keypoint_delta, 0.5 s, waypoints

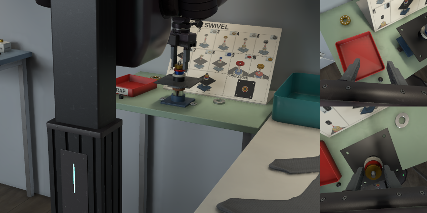R 82 417 1729, 0 100 0, 71 0 -70, 45. L -111 405 1815, 45 85 27, 50 0 -86, 60. Base. Camera 560, 1 32 95, 100 -3 0

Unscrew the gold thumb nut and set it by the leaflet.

R500500500565499516434499483 L500500500 B500500500
